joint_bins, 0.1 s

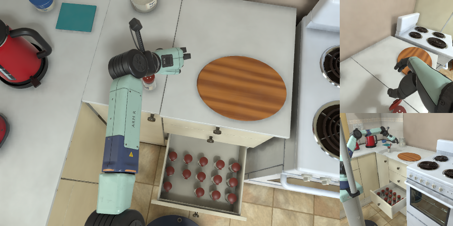R joints 59 53 -35 43 -11 62 102, 157 -777 1040, 14 -48 -87, -96 -28 0, 61, tips 15 9 124, 24 85 125, 6 85 125, -10 40 66, -21 39 60. Camera 79 -357 1819, 5 -28 -96, -98 -17 0

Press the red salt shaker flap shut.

123 124 126 136 126 125 131 162 128 128 128 128 128 128 128 128 128 128 128 128 128 128 128
